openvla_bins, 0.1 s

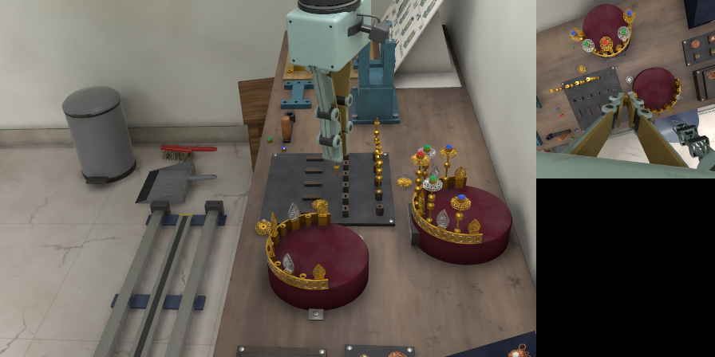R 111 -55 1011, 10 81 58, -51 54 -67, 10. Camera 730, -8 -82 -57

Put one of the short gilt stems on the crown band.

118 132 125 125 107 113 0
